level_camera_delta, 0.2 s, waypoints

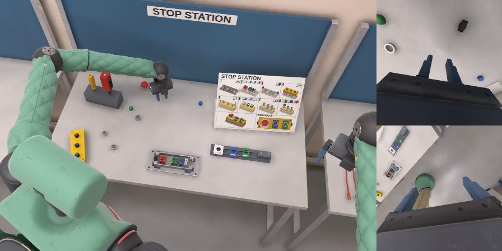R 442 875 424, 0 100 0, 80 0 -59, 110. L -116 1450 1118, 0 100 0, 91 0 42, 34. Base. Camera 1525, 1 84 54, 100 -2 0

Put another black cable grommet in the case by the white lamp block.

R500500500500500500500 L504505552501489500500
